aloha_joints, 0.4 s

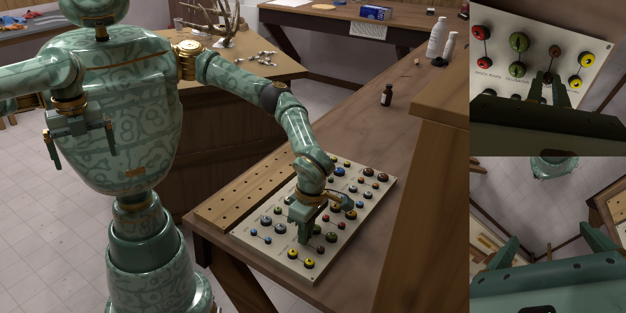R joints 115 38 -85 127 -105 116 -128, 324 -127 236, 0 0 -100, 0 100 0, 110. L joints 83 33 -83 54 -129 101 14, 602 306 23, 0 -1 -100, 40 -91 1, 17. Torso joints 380. Base. Camera 1139 -138 699, -76 36 -54, 45 89 -3
[1.445, 0.570, -1.447, 0.945, -2.256, 1.768, 0.239, 0.16, 2.010, 0.671, -1.484, 2.216, -1.837, 2.016, -2.240, 1.00, 0.380, 0.000, 0.000, 0.000]

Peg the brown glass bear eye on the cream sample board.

[1.427, 0.562, -1.443, 0.932, -2.257, 1.744, 0.244, 0.00, 2.010, 0.671, -1.484, 2.216, -1.837, 2.016, -2.241, 1.00, 0.380, 0.000, 0.000, 0.000]
